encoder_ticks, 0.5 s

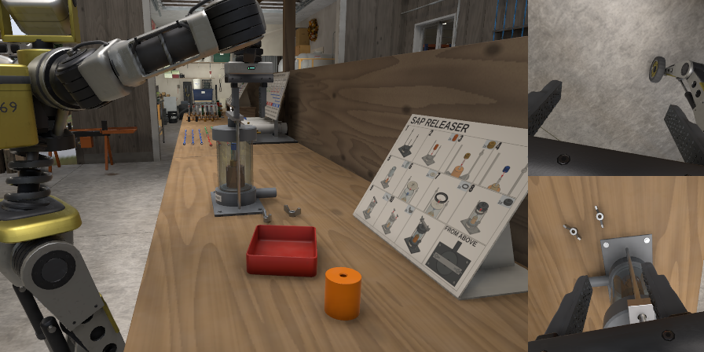R joints 122 58 -106 106 -71 97 -15, 410 -268 273, 0 0 -100, -89 46 0, 54. L joints 63 132 -61 111 109 -92 -16, 160 553 252, 0 0 -100, 0 -100 0, 110. Torso joints 451. Base. Camera -244 -986 342, 68 70 -23, 71 -70 -1
3433,2705,847,3254,1242,3147,1874,54,2769,3547,1356,3311,3291,1007,1866,110,451,0,0,2048

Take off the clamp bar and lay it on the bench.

3434,2467,881,3090,1311,3147,1993,54,2769,3547,1354,3312,3290,1008,1866,110,452,0,0,2048
